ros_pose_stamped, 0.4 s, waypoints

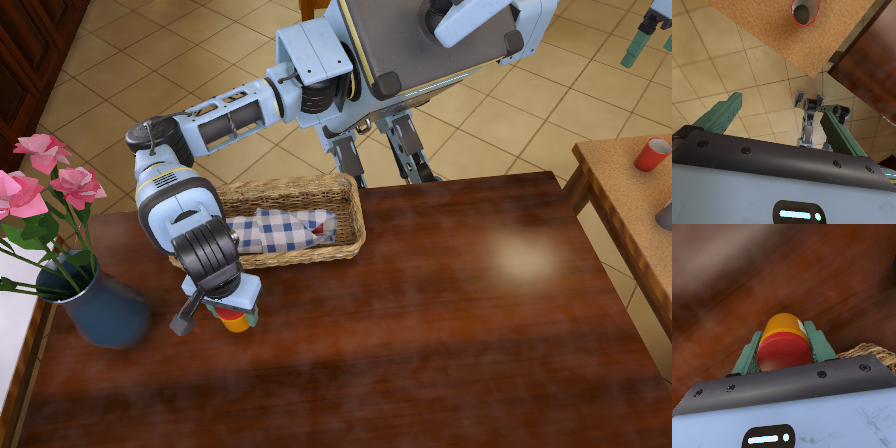R 451 -572 64, 3 -3 -100, -65 -76 1, 55. L 387 364 252, 0 0 -100, 0 -100 0, 110. Base. Camera 789 -528 760, -51 24 -83, 44 90 -2
right_pose: {position: {x: 0.4512, y: -0.5724, z: 0.0637}, orientation: {x: 0.939, y: -0.344, z: 0.020, w: 0.010}}
right_gripper: {position: 0.0551}
left_pose: {position: {x: 0.3869, y: 0.3644, z: 0.2517}, orientation: {x: -1.000, y: 0.000, z: 0.000, w: 0.000}}
left_gripper: {position: 0.1100}
base: {forward: 0.0000, left: 0.0000, turn_left: 0.000}

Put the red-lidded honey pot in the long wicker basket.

right_pose: {position: {x: 0.3897, y: -0.5574, z: 0.1284}, orientation: {x: 0.952, y: -0.306, z: 0.026, w: 0.010}}
right_gripper: {position: 0.0453}
left_pose: {position: {x: 0.3868, y: 0.3646, z: 0.2516}, orientation: {x: -1.000, y: 0.000, z: 0.000, w: 0.000}}
base: {forward: -0.0002, left: -0.0001, turn_left: 0.000}
